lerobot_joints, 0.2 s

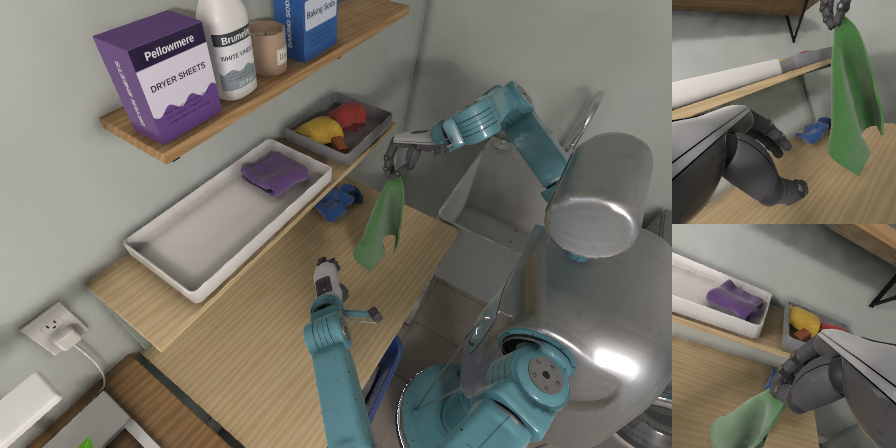R joints 125 23 -75 107 -103 100 -75, 472 -29 1232, 15 27 -95, 95 -29 6, 0, tips 18 45 122, 21 56 125, 4 54 123. L joints 109 78 -102 122 115 -26 2, 467 192 1066, 5 -57 -82, -81 46 -37, 42, tips 15 -18 124, 21 -75 126, 4 -76 125. Torso joints 283. Base. Camera 229 590 1787, 36 -56 -75, -82 -57 3
{"right_j1.pos": 124.9, "right_j2.pos": 22.6, "right_j3.pos": -74.5, "right_j4.pos": 107.2, "right_j5.pos": -102.5, "right_j6.pos": 100.3, "right_j7.pos": -75.3, "right_grip.pos": 0, "right_thumb_x.pos": 18.0, "right_thumb_y.pos": 44.8, "right_thumb_z.pos": 121.5, "right_index_x.pos": 20.6, "right_index_y.pos": 56.3, "right_index_z.pos": 124.9, "right_middle_x.pos": 4.0, "right_middle_y.pos": 54.4, "right_middle_z.pos": 123.0, "left_j1.pos": 109.0, "left_j2.pos": 78.5, "left_j3.pos": -101.9, "left_j4.pos": 121.8, "left_j5.pos": 115.1, "left_j6.pos": -25.7, "left_j7.pos": 2.3, "left_grip.pos": 44, "left_thumb_x.pos": 15.2, "left_thumb_y.pos": -18.1, "left_thumb_z.pos": 124.3, "left_index_x.pos": 20.9, "left_index_y.pos": -75.3, "left_index_z.pos": 125.7, "left_middle_x.pos": 4.4, "left_middle_y.pos": -75.7, "left_middle_z.pos": 125.2, "t1.pos": 283.3, "forward.pos": 0.0, "left.pos": 0.0, "turn_left.pos": 0.0}

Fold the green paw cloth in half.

{"right_j1.pos": 127.6, "right_j2.pos": 22.8, "right_j3.pos": -77.8, "right_j4.pos": 106.3, "right_j5.pos": -99.7, "right_j6.pos": 99.9, "right_j7.pos": -69.7, "right_grip.pos": 0, "right_thumb_x.pos": 17.5, "right_thumb_y.pos": 55.1, "right_thumb_z.pos": 117.2, "right_index_x.pos": 19.9, "right_index_y.pos": 45.4, "right_index_z.pos": 120.6, "right_middle_x.pos": 4.8, "right_middle_y.pos": 52.9, "right_middle_z.pos": 122.2, "left_j1.pos": 109.4, "left_j2.pos": 77.6, "left_j3.pos": -103.6, "left_j4.pos": 122.5, "left_j5.pos": 111.7, "left_j6.pos": -23.2, "left_j7.pos": 10.8, "left_grip.pos": 45, "left_thumb_x.pos": 15.4, "left_thumb_y.pos": -17.5, "left_thumb_z.pos": 124.4, "left_index_x.pos": 20.9, "left_index_y.pos": -75.5, "left_index_z.pos": 125.7, "left_middle_x.pos": 4.5, "left_middle_y.pos": -75.6, "left_middle_z.pos": 125.5, "t1.pos": 283.4, "forward.pos": 0.0, "left.pos": 0.0, "turn_left.pos": 0.0}
